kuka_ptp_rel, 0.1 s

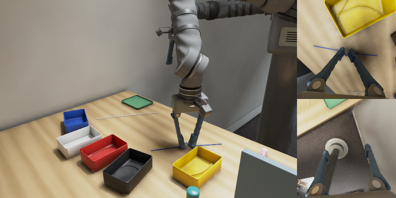R joints 83 -3 -85 81 120 -116 68, 472 135 944, 0 0 -100, 80 -60 0, 124. L joints 110 15 131 114 -80 -47 15, 291 560 815, 0 0 -100, 84 54 0, 14. Camera 130 1172 1233, 40 -83 -39, -91 -42 -2

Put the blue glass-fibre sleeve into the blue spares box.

R: PTP_REL {A1 0.00, A2 0.05, A3 0.00, A4 0.08, A5 0.00, A6 0.01, A7 0.02}
L: PTP_REL {A1 0.62, A2 -0.32, A3 -0.56, A4 0.33, A5 -0.51, A6 -0.30, A7 0.45}
L: GRIP(6.8)
